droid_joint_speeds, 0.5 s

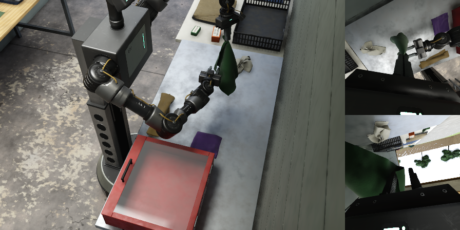R joints 58 4 -85 84 -15 6 56, 459 248 191, -4 98 -17, -100 -4 0, 32. L joints 138 35 -119 109 -70 30 -51, 511 253 415, 15 -10 -98, -55 -84 0, 2. Torso joints 839. Base. Camera 798 -1168 1545, -25 59 -77, 93 36 -3

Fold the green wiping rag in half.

[0.00, -0.04, 0.00, -0.06, 0.00, 0.02, -0.01, 0.92, 0.00, 0.00, 0.00, 0.00, 0.00, 0.00, 0.00, 1.00, 0.000, 0.000, 0.000, 0.000]
